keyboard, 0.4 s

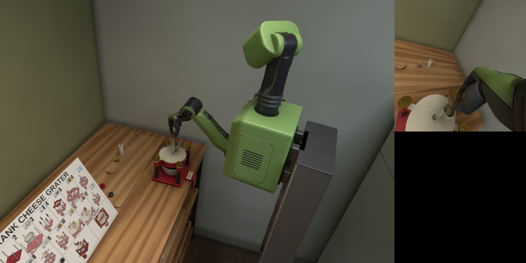R -47 769 1117, -4 100 0, -54 -2 84, 9, tips 16 30 124, 15 63 125, 7 45 62, -10 43 56. Base. Camera 1849, 5 56 83, 100 -9 0

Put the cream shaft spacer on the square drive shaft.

> d9 f16 s3 x9
